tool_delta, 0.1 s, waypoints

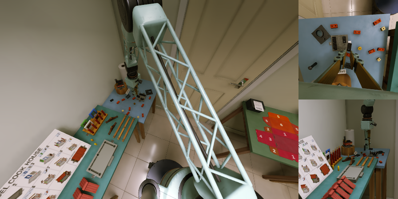R -140 843 657, 0 100 -1, -53 -1 -85, 16. Camera 944, 0 82 57, 100 0 0

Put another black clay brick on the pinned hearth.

R494490501502499486493
